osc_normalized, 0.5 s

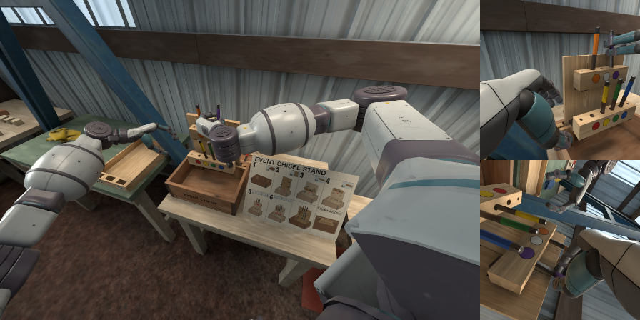R 684 -286 390, 67 -73 -16, 74 67 1, 9, tips 22 43 153, 30 72 154, 6 73 155. L 809 -77 259, -30 -56 -77, -53 77 -36, 69, tips 21 -13 153, 30 -102 154, 6 -103 154. Base. Head -32 44. Camera 122 -44 735, 61 -38 -69, -53 -85 0

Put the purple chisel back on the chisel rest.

[-0.001, 0.008, 0.210, -0.066, -0.042, 0.002, 1.00, 0.000, 0.000, 0.000, 0.000, 0.000, 0.000, -0.001, -0.006, -0.006, 0.000, 0.000, 0.000, 0.000, 0.000, 0.000, -0.16, 0.000, 0.000, 0.000, 0.000, 0.000, 0.000, 0.000, 0.000, 0.000, 0.000, 0.000, 0.000, 0.000, 0.000]
